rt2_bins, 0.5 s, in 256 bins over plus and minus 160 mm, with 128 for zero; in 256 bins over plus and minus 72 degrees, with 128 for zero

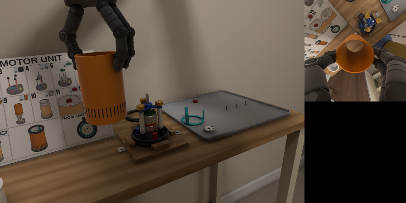R 566 71 257, 0 0 -100, -91 -42 0, 90, tips 0 -58 177, 15 54 178, -15 54 178. Base. Camera 163 308 307, 68 -66 -32, -71 -70 -7

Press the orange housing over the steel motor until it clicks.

0 98 79 162 128 128 128 130 128 128 128 128 128 128 128 128 128 128 128 128
